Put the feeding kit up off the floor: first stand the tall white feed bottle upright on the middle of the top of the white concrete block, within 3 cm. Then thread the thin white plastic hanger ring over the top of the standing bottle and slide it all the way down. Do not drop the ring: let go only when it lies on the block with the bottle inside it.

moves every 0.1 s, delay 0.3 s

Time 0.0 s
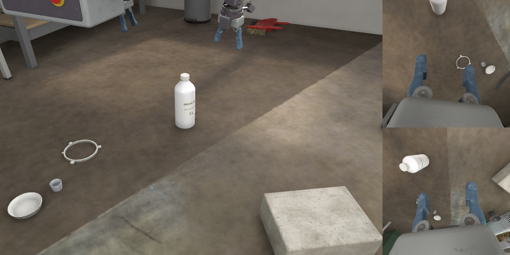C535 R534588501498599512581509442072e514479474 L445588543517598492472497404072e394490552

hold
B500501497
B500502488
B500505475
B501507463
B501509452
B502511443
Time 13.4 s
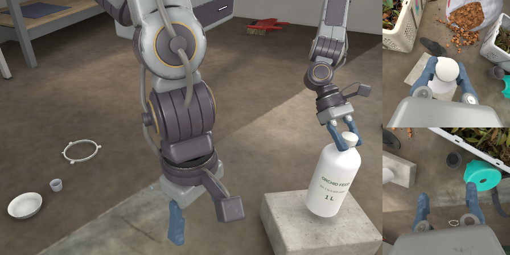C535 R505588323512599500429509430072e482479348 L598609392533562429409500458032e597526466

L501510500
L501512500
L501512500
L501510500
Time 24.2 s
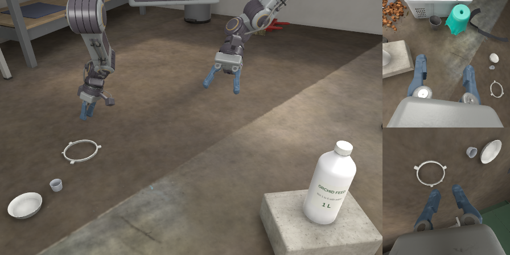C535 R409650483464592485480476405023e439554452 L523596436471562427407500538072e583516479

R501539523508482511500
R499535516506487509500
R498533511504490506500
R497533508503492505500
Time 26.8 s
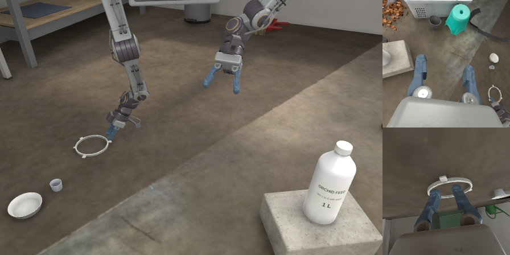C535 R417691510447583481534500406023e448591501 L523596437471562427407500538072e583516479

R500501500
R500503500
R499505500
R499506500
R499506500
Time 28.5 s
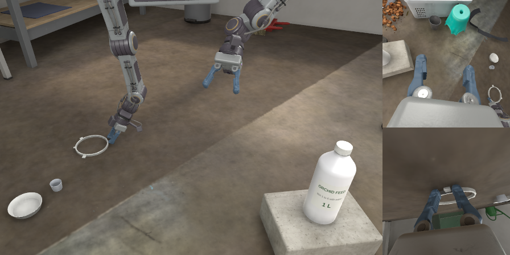C535 R417698511448583481534500406023e444592516 L523596437471562428407500538072e583516479

R500504501
R500500500
hold
R502500501500500500500
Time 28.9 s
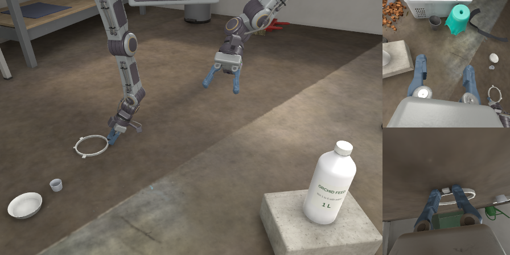C535 R417698511448583481535500406023e443592515 L522596437471562427407500538072e583516479

hold
hold
hold
R502500501500500500477
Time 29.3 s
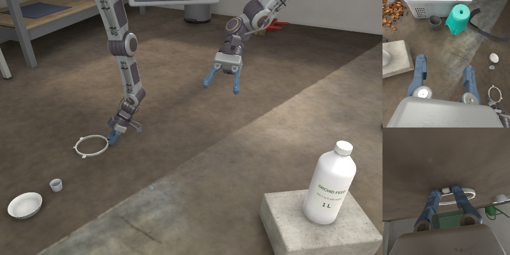C535 R417698511447583481535500406023e443592515 L522596437471562427407500538072e583516479

hold
hold
hold
hold
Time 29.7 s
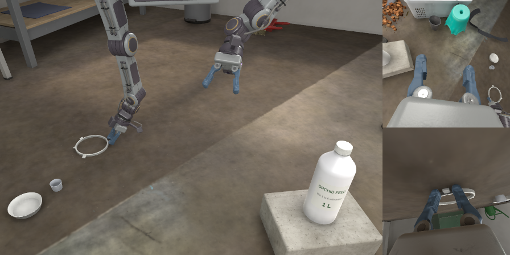C535 R418698511447583481535500406023e443592515 L522596437471562427407500538072e583516479

hold
hold
hold
R505500501501500498500e499499494
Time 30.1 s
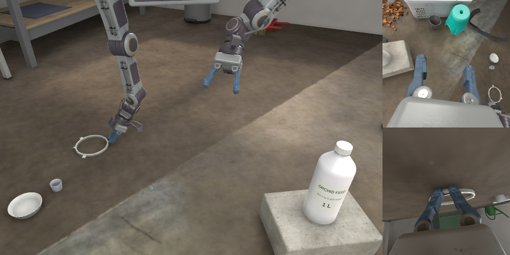C535 R418698511447583481535500406011e443592515 L523596437471562427407500538072e583516479

R505496502e500499485
R501488500500500500500e501499465
R495476496e502496447
R492463490499498503500
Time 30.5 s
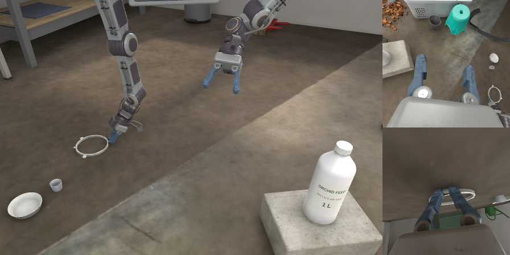C535 R419698511448583481535500406011e443592515 L522596437471562427407500538072e583516479

R494452483500495502500
R497447474500492501500
R500447464500489501500
R500449456500486501500
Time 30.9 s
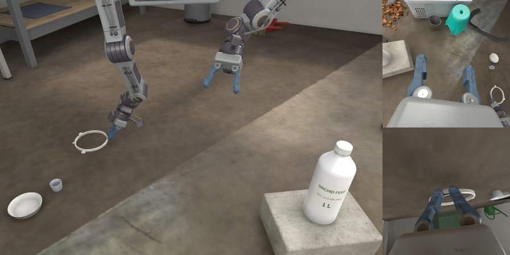C535 R418689510448583480536500407011e443591499 L523596437471562427407500538072e583516479

R501451451499484501500
R501452448499483500500
R501453447499482500500
R500453447500482500500
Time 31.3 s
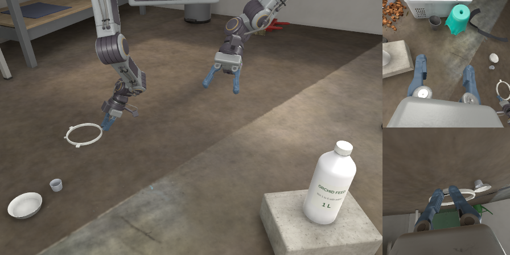C535 R417671498451583474548500412011e443583478 L523596437471562427407500538072e583516479

R500453448500482501500
R501454448500483500500
R501454448499483500500e503444469
R501454447499483500500
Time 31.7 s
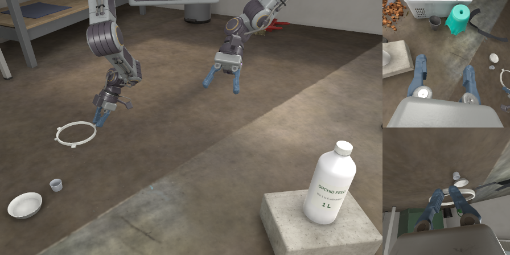C535 R417655480458583464565500424011e443570463 L523596437471562427407500538072e583516479

R501453447499482500500
R502453447500482500500
R501453448500482500500
R501453449500483500500
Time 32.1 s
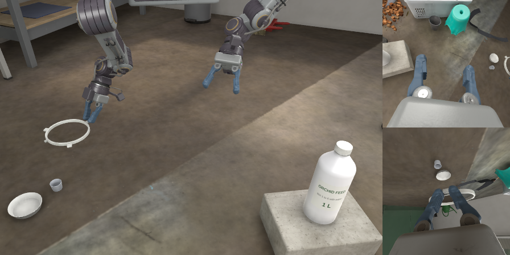C535 R417639462466583456579500439011e443551451 L523596437471562427407500538072e583516479

R501452449500483500500
R502453450500483499500
R502455451500483499500
R502460456499484499500
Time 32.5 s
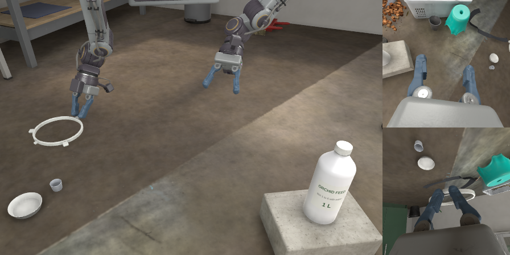C535 R417623445475583450590501456011e441524447 L522596436471562427407500538072e583516479

R502466463499487499500
R502475473500490500500
R501483481500493500500
R501490489
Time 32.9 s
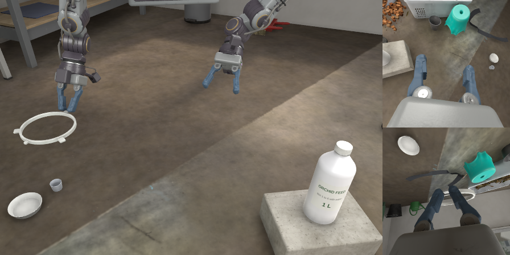C535 R417608429485583446597500474011e437502451 L522596437471562427407500538072e583516479

hold
hold
R500500499
hold
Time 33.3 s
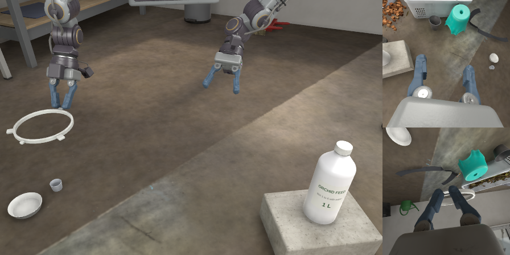C535 R417602422490583445598500482011e435496455 L523596437471562427407500538072e583516479

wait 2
B502504506
B505510516
B508517528
B510524539
B513531550
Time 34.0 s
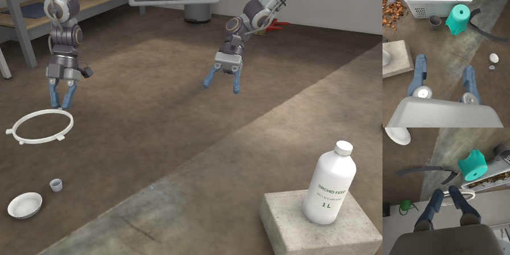C535 R418602422490583445598500482011e436495454 L523596437471562427407500537072e584516480

B515536559
B517541566
B518545571
B519547575
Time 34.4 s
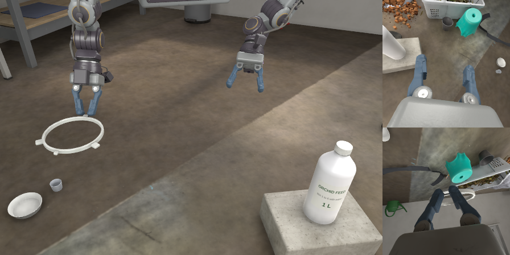C535 R441602412496583444600500493011e455495447 L544596439479562425404500526072e599516488

B519548578
B519549579
B519549578
B519547575
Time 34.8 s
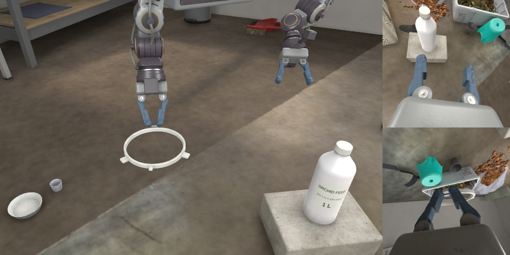C535 R487602401508583445599500514011e493495438 L582596449495562422400500506072e626516509

B518543570
B516539563
B514534555
R496500500 B512528546
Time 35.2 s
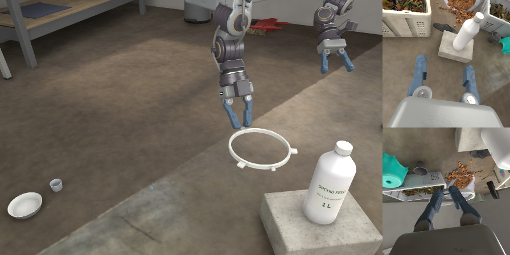C535 R540602402521583448593500537011e537495438 L621596470514562423402500482072e649516538

B509522536
B507515525
B504508514
hold
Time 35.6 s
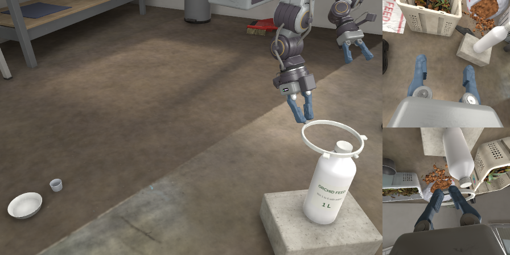C535 R577602410529583452585500552011e568495445 L646596491527562426406500466072e662516562

hold
hold
hold
hold
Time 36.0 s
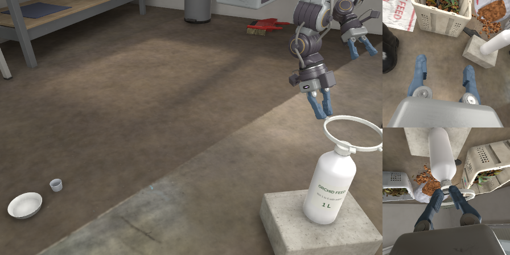C535 R588602413532583454583500556011e577495448 L652596497530562428408500461072e664516570

R501504501
R499508500
R498517499
R498525500
